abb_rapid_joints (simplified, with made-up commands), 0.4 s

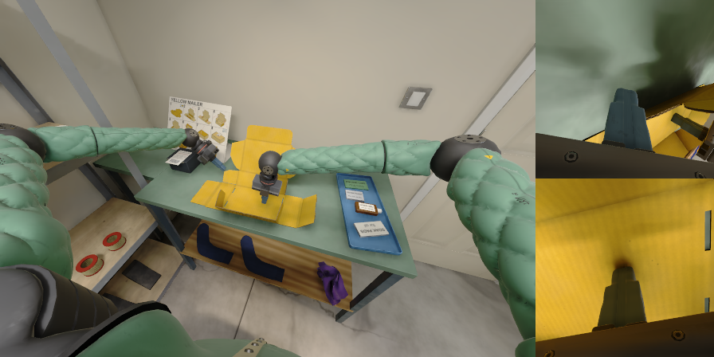R joints 88 12 -105 103 -97 68 -89, 630 196 855, 0 12 -99, 3 -99 -12, 0. L joints 90 69 -112 90 139 -59 0, 757 458 877, 1 -70 -71, 2 -71 70, 0. Torso joints 678. Base. Head 17 41. Camera 142 31 1444, 71 22 -67, 29 -96 0
T_ROB_R: MoveAbsJ [87.5,11.8,-104.8,103.2,-96.6,68.3,-89.4], v10, fine, tool0;
T_ROB_R: g_MoveTo 0.0;
T_ROB_L: MoveAbsJ [90.4,68.6,-111.7,89.8,139.0,-59.5,-0.3], v10, fine, tool0;
T_ROB_L: g_MoveTo 0.0;
Set_torso [677.7];
Set_base [0.0,0.0,0.0];
Set_head [17.1,41.3];

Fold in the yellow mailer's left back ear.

T_ROB_R: MoveAbsJ [87.1,11.6,-105.4,103.0,-97.2,68.1,-89.3], v20, fine, tool0;
T_ROB_R: g_MoveTo 0.2;
T_ROB_L: MoveAbsJ [95.7,71.9,-115.6,101.5,129.3,-53.3,10.6], v150, fine, tool0;
Set_torso [676.7];
Set_base [-0.1,0.0,0.0];
